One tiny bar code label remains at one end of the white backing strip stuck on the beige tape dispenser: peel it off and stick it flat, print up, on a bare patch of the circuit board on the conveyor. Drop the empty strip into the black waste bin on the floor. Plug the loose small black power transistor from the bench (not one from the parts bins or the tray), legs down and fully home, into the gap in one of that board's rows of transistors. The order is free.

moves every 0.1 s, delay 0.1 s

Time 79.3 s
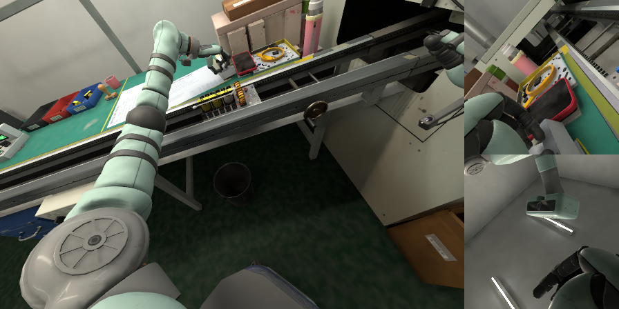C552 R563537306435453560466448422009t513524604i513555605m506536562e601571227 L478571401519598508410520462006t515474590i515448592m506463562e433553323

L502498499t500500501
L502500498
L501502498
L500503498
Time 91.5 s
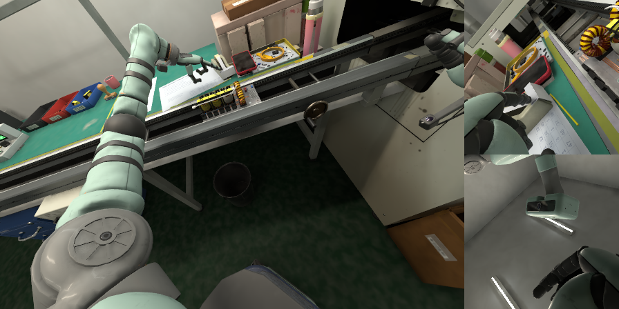C552 R562537306435453559466448422009t513524604i513555605m506536562e601571226 L457572394506600503408507461034t515473591i521388591m506463562e419553318

hold
hold
L500500498
L499501498
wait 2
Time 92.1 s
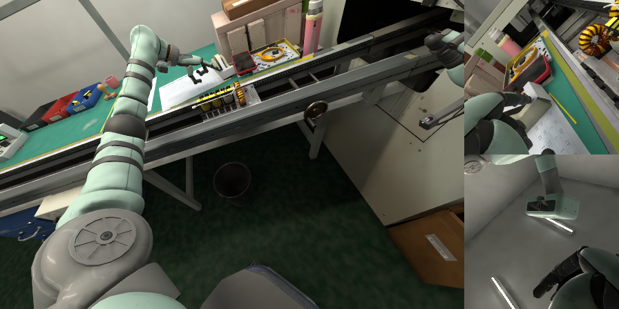C552 R562537306435453560466448422009t513524604i513555605m506536562e601571226 L457573394506600503408507461034t515473591i521388591m506463562e419553318

hold
L500499498
L500500498
hold
L501499497
hold
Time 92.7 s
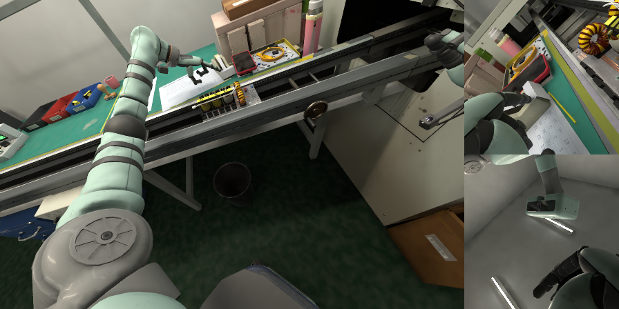C552 R562537306435453560466448422009t513524604i513555605m506536562e601571226 L457573394506600503408507461035t515473591i521388591m506463562e419553318

Li500501500
hold
hold
L501498495
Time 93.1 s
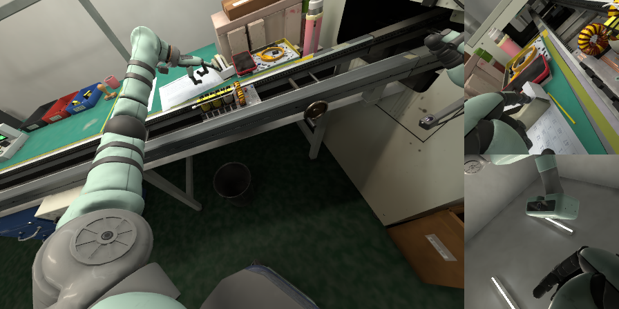C552 R562537306435453560466448422009t513524604i513555605m506536562e601571226 L457573394507600503408507461034t515473591i521388590m506463562e419553318

L502498492i501501501
Li501501502
Li501504504
Li501505505
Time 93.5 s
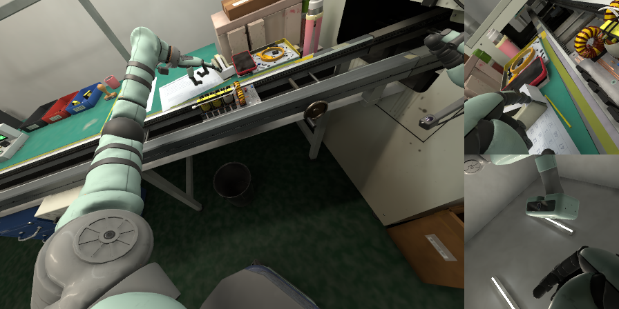C552 R562537306435453559466448422009t513524604i513555605m506536562e601571227 L458573392506600503408507461035t515473591i521388590m506463562e417554317

Li500504503
Li500503502
Li500501500
L500499498i500494494
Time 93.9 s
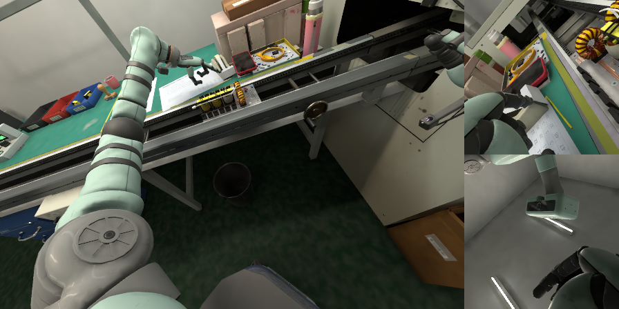C552 R562537306435453560466448422009t513524604i513555605m506536562e601571227 L458573393507600503408508461033t515473591i521391593m506463562e417554317

L501495498i500492492
L501490499i500492492
L499490503
L497493506i500501500
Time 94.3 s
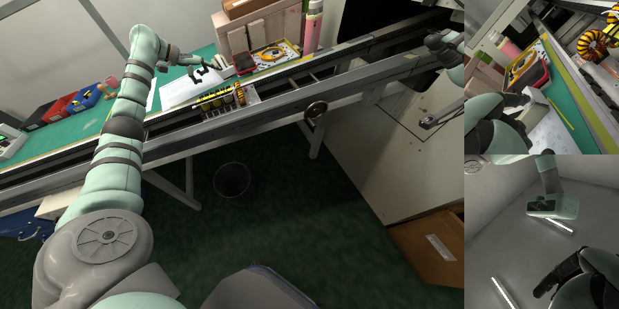C552 R562537306435453559466448422009t513524604i513555605m506536562e601571226 L458571393506600503408507461036t515473591i521386588m506463562e419552318

L498496504i500503503
hold
hold
hold
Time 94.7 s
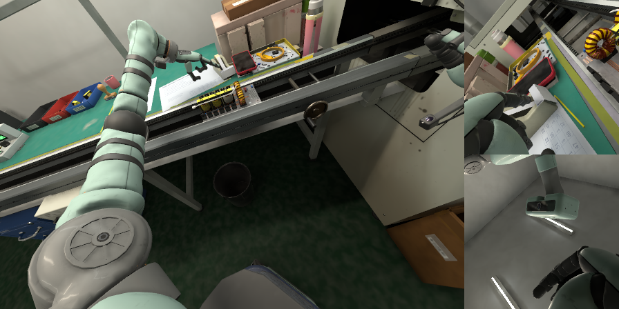C552 R562537306435453560466448422009t513524604i513555605m506536562e601571226 L457570395506600503408507461035t515473591i520388591m506463562e421551319

L498501499
L497504500
L499505499
L500504498
L500502498
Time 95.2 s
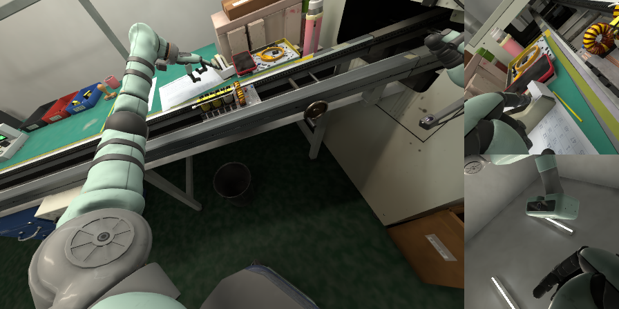C552 R562537306435453560466448422009t513524604i513555605m506536562e601571226 L456572395506600503408507461035t515473591i520388591m506463562e420552319

L500500498
hold
hold
hold
L501498497
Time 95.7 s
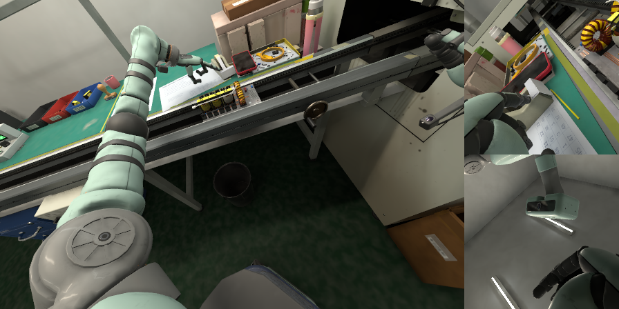C552 R562537306435453559466448422009t513524604i513555605m506536562e601571226 L456573396506600503408507461035t515473591i520388591m506463562e420553319

L502498496
L502498495
L501498495
Li501500499
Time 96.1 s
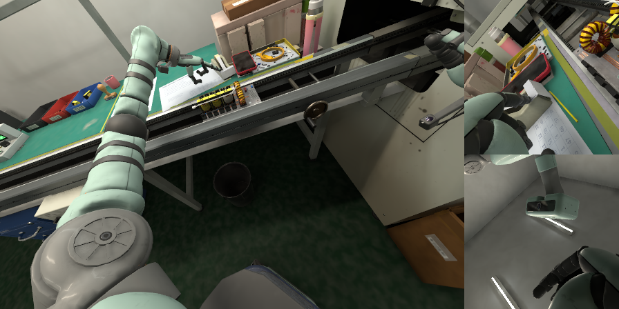C552 R562537306435453559466448422009t513524604i513555605m506536562e601571226 L457573394506600503408507461035t515473591i520388591m506463562e419553318

Li502497497
Li503494494
Li504492492
Li502496495
Li499503502
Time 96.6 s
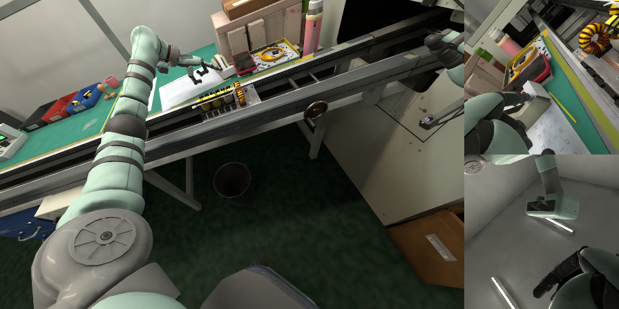C552 R562537306435453560466448422009t513524604i513555605m506536562e601571226 L457573394506600503408507461037t515473591i523383586m506463562e419553318

Li498506505
Li498504505
hold
L500497498
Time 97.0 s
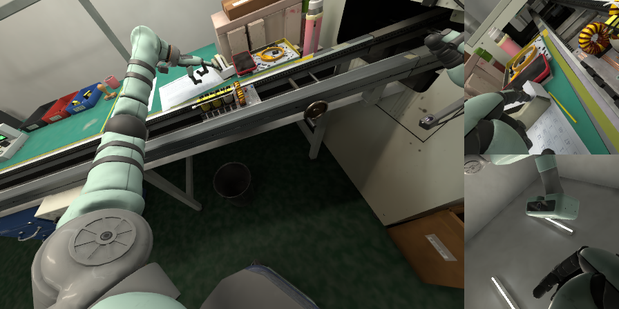C552 R562537306435453559466448422009t513524604i513555605m506536562e601571226 L457573394506600503408507461035t515473591i522387590m506463562e419553318

Li499501501
hold
hold
L500489498t500502500i492527515
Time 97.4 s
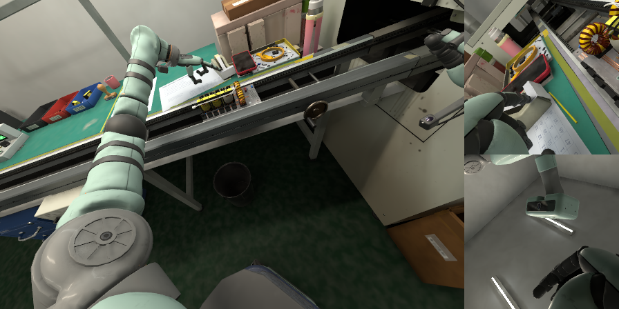C552 R562537306435453560466448422009t513524604i513555605m506536562e601571226 L457573394506600503408507461035t515473591i521388591m506463562e419553318

L501482498i492533512
L507483500501500499500i494530506
L513488502501500498500i498517495
L517494504501500497500i500512488
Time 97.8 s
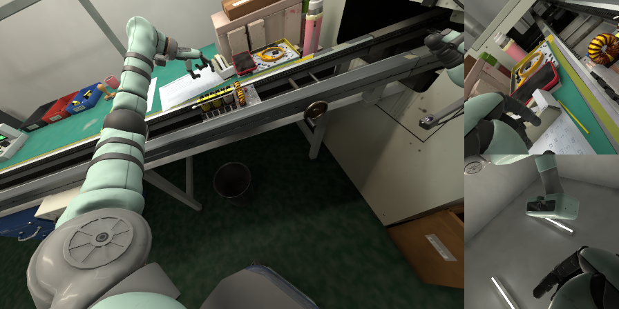C552 R562537306435453559466448422009t513524604i513555605m506536562e601571227 L460567395508600503408508461019t515475591i513423601m506463562e422550320

L519497504502500496500t499505500i500511491
L519497504502500496500i501511494
L519497504502500497500t499506499i501510498
L518497504502499497500t500505500i502511500
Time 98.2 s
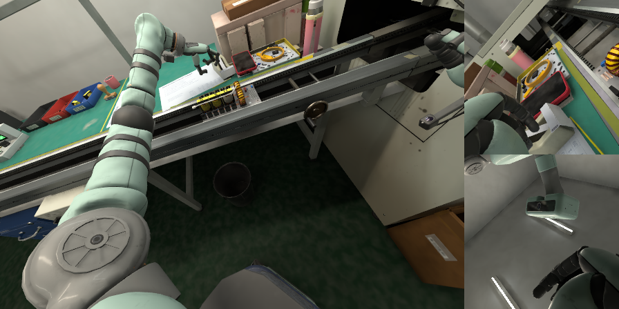C552 R562537306435453559466448422009t513524604i513555605m506536562e601571226 L467567398513599505409514461017t514479591i513435592m506463562e426550321

L519498504502500496500t500503500i501505500
L519498504502500496500t501493498i501506498m500500499
L518498503502500497500t500498500i500502500m499500500
L510497501t500496500i500504500
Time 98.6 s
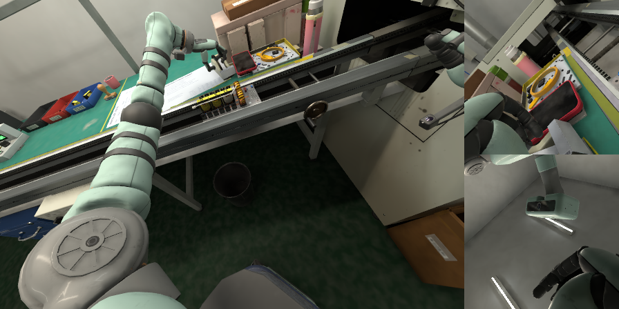C552 R562537306435453560466448422009t513524604i513555605m506536562e601571226 L477566401518598508410520462011t514478590i515445591m505463562e433551323

Lt500498501i500503501m500500501
L500498498t500497500
Lt501497500
Lt501496498i501505498
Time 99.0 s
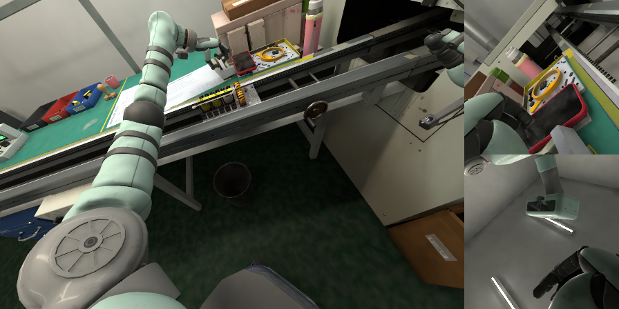C552 R562537306435453559466448422009t513524604i513555605m506536562e601571226 L478566401518598508410520462008t514476591i515447592m505464562e434551323

Lt502487494i503513493m500500498
Lt500499500i500501500m499500500
Li498495502m500500501
Li498492504m500500501
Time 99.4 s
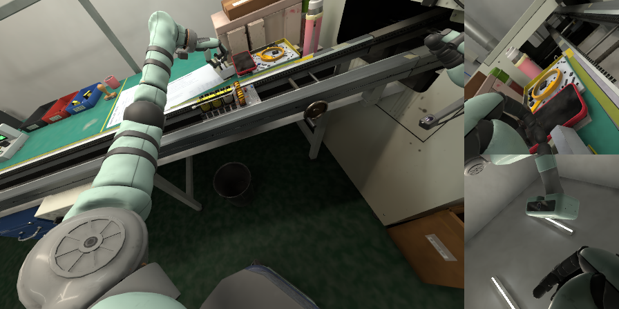C552 R562537306435453560466448422009t513524604i513555605m506536562e601571226 L478566401518598508410520462001t515471589i516451590m505464562e434551323

hold
hold
L500503497i499500500
L500509497
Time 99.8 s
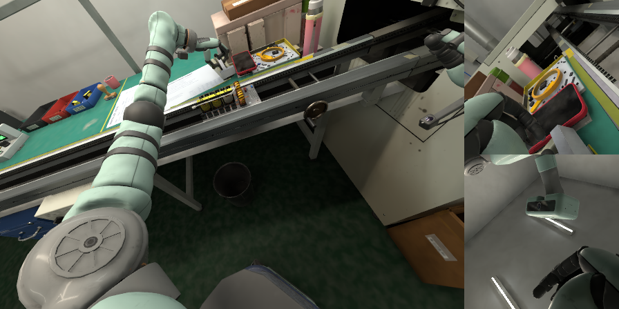C552 R562537306435453559466448422009t513524604i513555605m506536562e601571226 L478567401518598508410520462005t515474590i515448592m505464563e434551323

L500509497
L500505498
L500503498
L500502497
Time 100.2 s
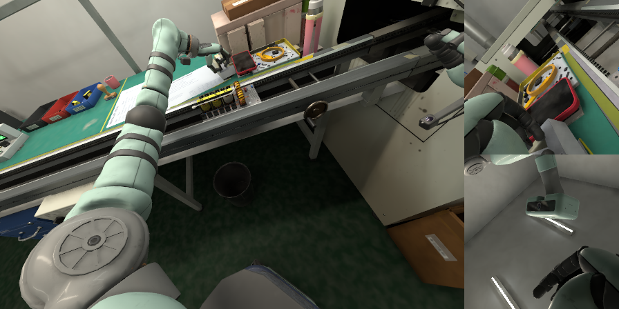C552 R562537306435453559466448422009t513524604i513555605m506536562e601571226 L478571401518598508410520462006t515474590i515448592m505464563e433553323

L500503497
L500504498
Lt501501502
hold
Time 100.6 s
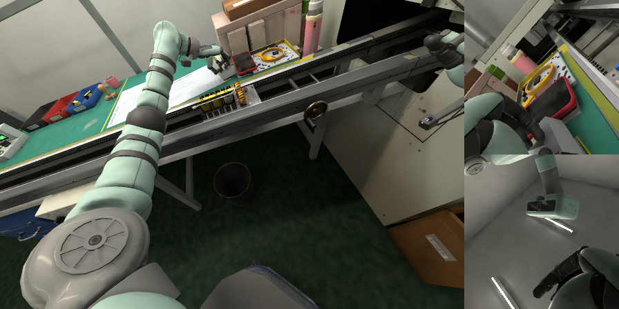C552 R563537306435453559466448422009t513524604i513555605m506536562e601571227 L477572401518598508410520462004t514472588i515448592m505464563e433554323

Lt501502503
Lt501503504
hold
Lt501504504
hold
L503503497t502505504
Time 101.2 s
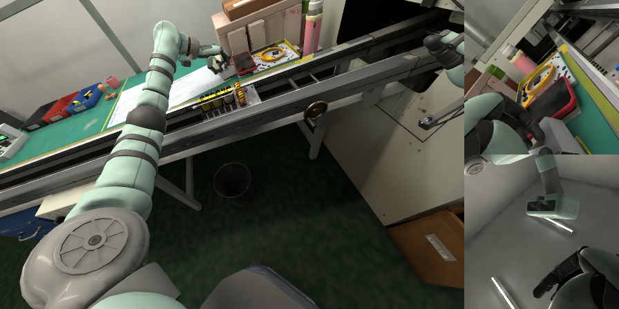C552 R563537306435453560466448422009t513524604i513555605m506536562e601572227 L477572401518598508410520462003t514472589i515448592m505464563e433554323

L503503495
L503503495500500499500t502506504
hold
hold
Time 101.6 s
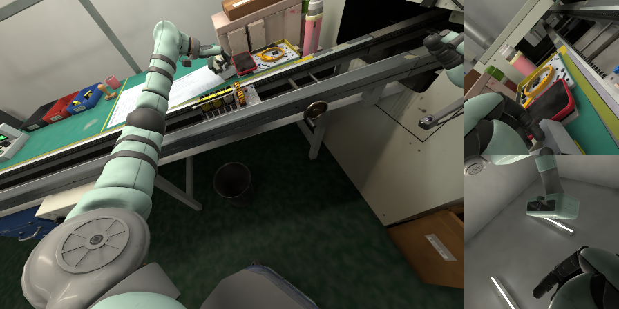C552 R563537306435453559466448422009t513524604i513555605m506536562e601572227 L478571400519598508410521462003t515472590i515448592m505464563e432555323

Lt502507504
hold
L501501498t502507505
L501498497t501508505
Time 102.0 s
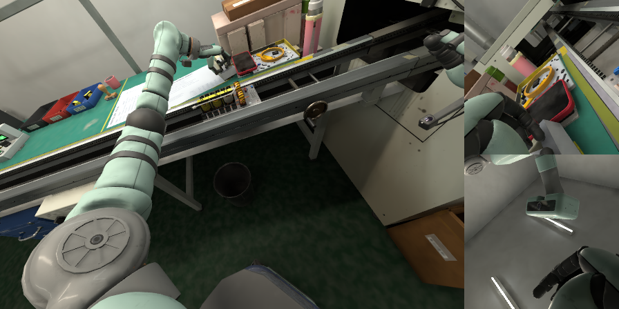C552 R563537306435453560466448422009t513524604i513555605m506536562e601571227 L478571400519598508410521462004t515472590i515448592m505464563e432555323

L502497496
L502498495
L501495496t501504501
L500493497t501502500
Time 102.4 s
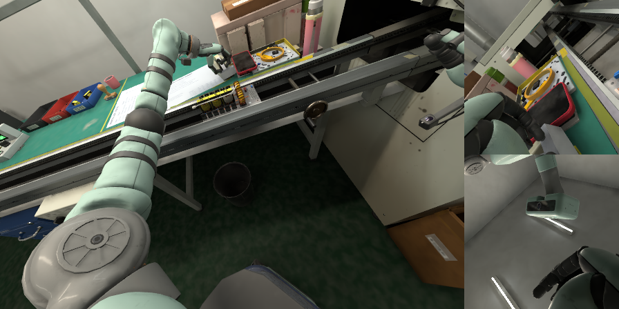C552 R562537306435453559466448422009t513524604i513555605m506536562e601571227 L479570399519598508410520462009t515477593i515448592m505464563e430555322

L500491499t500500499
L499491501t499496498
L498494503t499496498
L497497504t499496498
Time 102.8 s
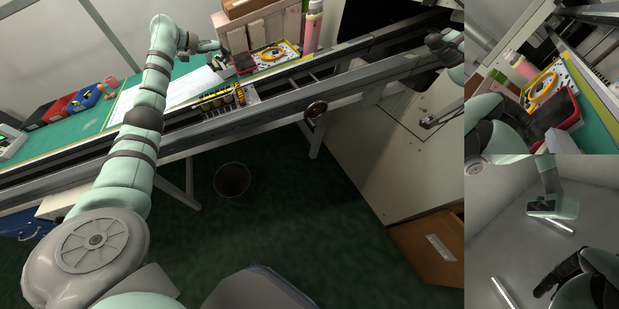C552 R562536306435453559466448422009t513524604i513555605m506536562e601571226 L478567400519598508410521462008t515477592i515448592m505464563e432552323

L498498502
hold
hold
L499503498
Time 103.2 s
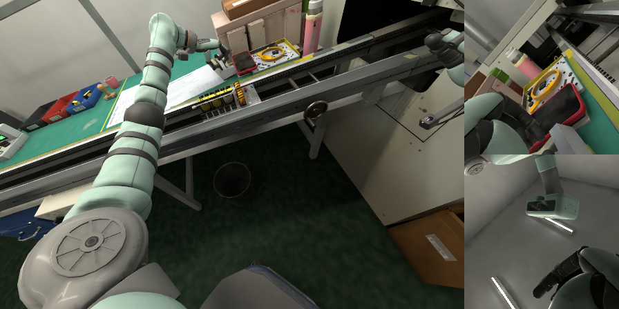C552 R562537306435453559466448422009t513524604i513555605m506536562e601571226 L478567401519598508410521462006t514474591i515448592m505464563e433551323

L498507499
L499506499
L500503498
L501501497
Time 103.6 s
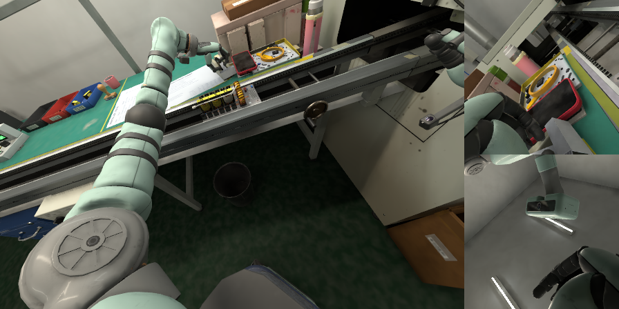C552 R562537306435453560466448422009t513524604i513555605m506536562e601571226 L477570401519598508410521462005t514474591i515448592m505464563e433553323

L500500497
hold
hold
hold
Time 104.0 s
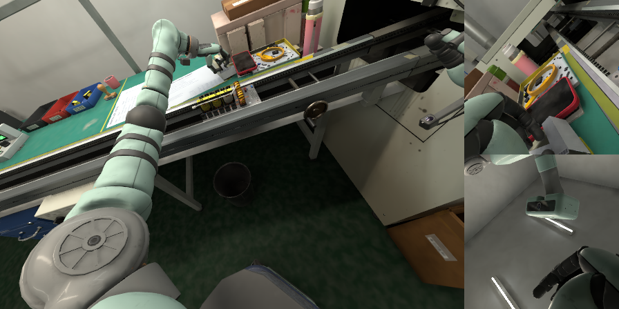C552 R562537306435453559466448422009t513524604i513555605m506536562e601571226 L477571401519598508410521462005t514474591i515448592m505464563e433553323

L501499498
L501499497
L501499496
L501499495
L501499496
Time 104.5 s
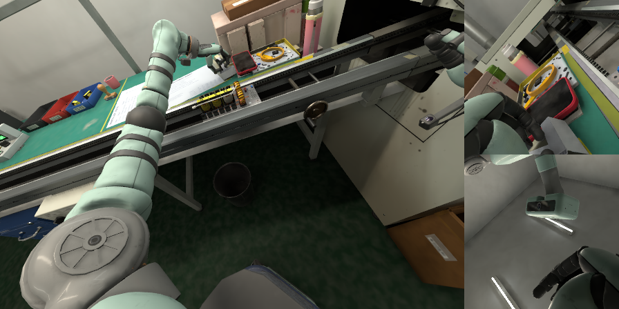C552 R562537306435453559466448422009t513524604i513555605m506536562e601571226 L478571401519598508410521462005t514473590i515448592m505464563e432554323

L501499497
Lt501501500
hold
hold
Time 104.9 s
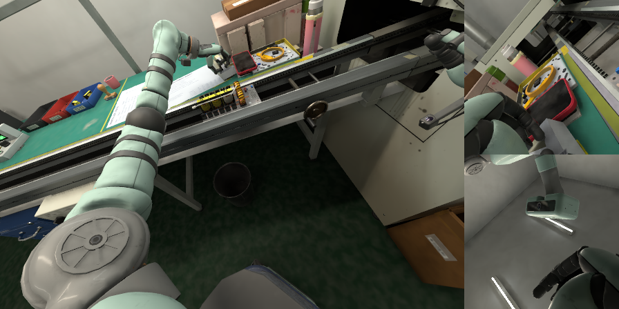C552 R562537306435453560466448422009t513524604i513555605m506536562e601571226 L478571400519598508410521462005t514473590i515448592m505464563e432554323

L500496499t501501501
L499494499501499499500
L496493496502499496500
L492494492504500492500
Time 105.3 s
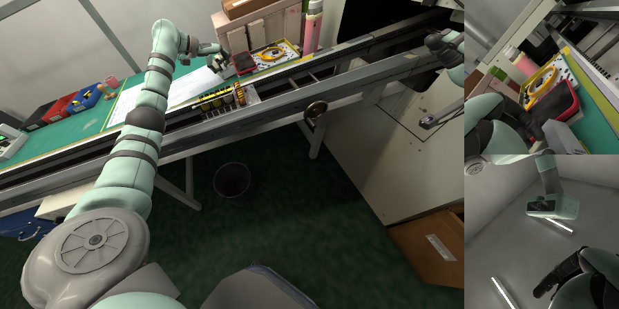C552 R562537306435453559466448422009t513524604i513555605m506536562e601571226 L477570400521597510411523461006t515474591i515448592m505464563e430555322

L492497489505500489500t499500500
L493500488505500488500
L496503492504500491500
L499504496502500494500
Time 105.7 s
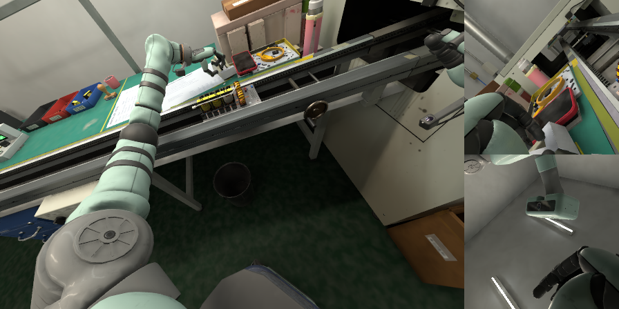C552 R562537306435453559466448422009t513524604i513555605m506536562e602571226 L475570397536592516416540464006t514474591i515448592m505464563e421563317

L500503498
L501503498
hold
hold
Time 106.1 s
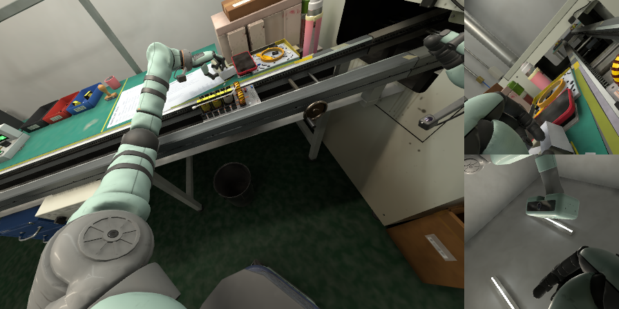C552 R562537306435453559466448422009t513524604i513555605m506536562e601572227 L475571397538591517417542464006t514474591i515448592m505464563e421565317

hold
L499493497498501506500
L499486495496502512500
L501485492500505513500
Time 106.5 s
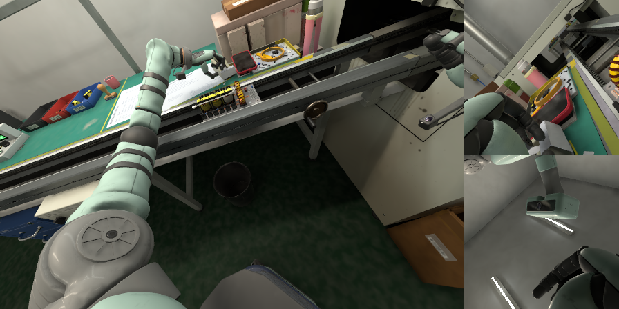C552 R562537306435453560466448422009t513524604i513555605m506536562e601571226 L475569396531594513413533464006t514474591i515448592m505464563e422560318

L505490490504509511500
L507493491506512509500
L507495492506512508500
L504497494504507505500
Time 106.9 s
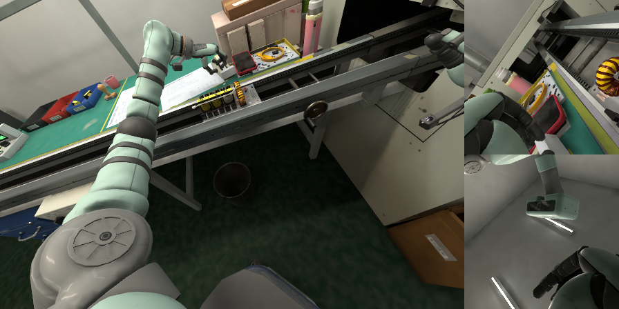C552 R562537306435453559466448422009t513524604i513555605m506536562e601571227 L476567393520597517405523479006t514474591i515448592m505464563e424557320

hold
hold
Le502497502
L501497498e497490501
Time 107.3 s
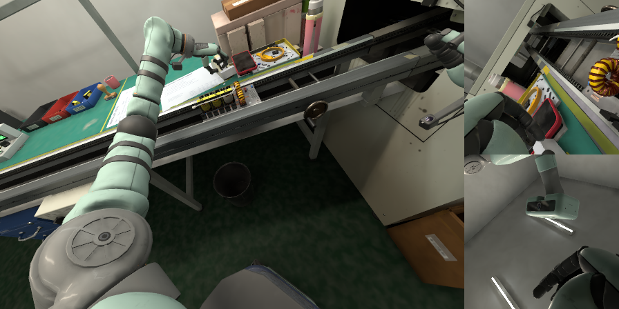C552 R562536306435453559466448422009t513524604i513555605m506536562e601571226 L477567393517597518404521483006t514474591i515448592m505464563e424556320

Le493484499
Le493482499
Le494482499
Le496481500
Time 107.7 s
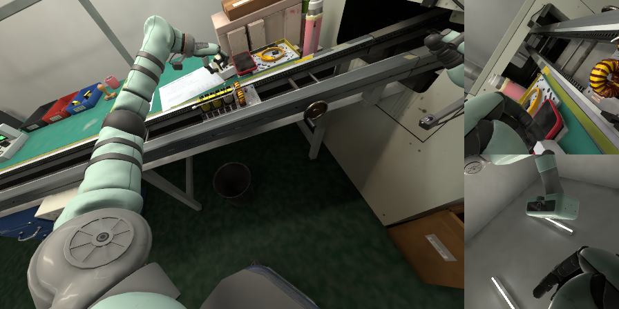C552 R562537306435453559466448422009t513524604i513555605m506536562e601571227 L477566393517597518404520483006t514474591i515448592m505464563e419548319

L500499499e499482501
Le501486501
hold
hold
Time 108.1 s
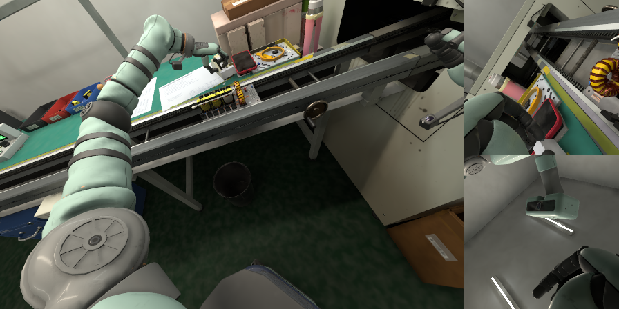C552 R562536306435453559466448422009t513524604i513555605m506536562e601571226 L477567393517597518404521482006t514474591i515448592m505464563e417541318

hold
L500509497500504500500
L500518495500507500500
L501517496500506500500
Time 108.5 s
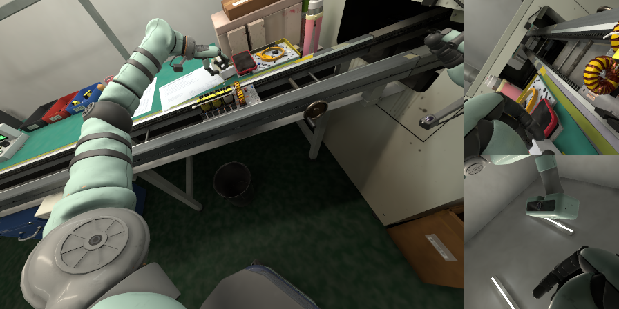C552 R562536306435453559466448422009t513524604i513555605m506536562e601571227 L477570392518597517403521486006t514474591i515448592m505464563e417542318

L501512497500504500500
L500508498500503500500
L501506498500503500500
L501505498
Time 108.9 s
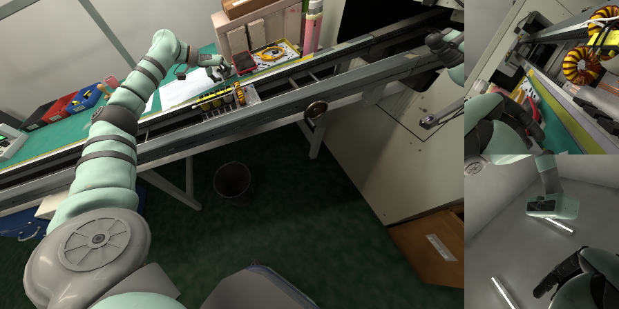C552 R562536306435453559466448422009t513524604i513555605m506536562e601571226 L477576392520597516402521493006t514474591i515448592m505464563e419547319

L500504499500501500500
hold
hold
hold
L501500498
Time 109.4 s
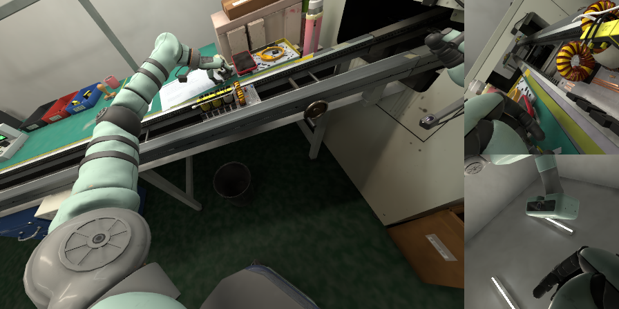C552 R562536306435453559466448422009t513524604i513555605m506536562e601571226 L477577392520597515402521494006t514474591i515448592m505464563e419547319

L501502498
hold
L500499498
Lt500499500
hold
Lt501499500
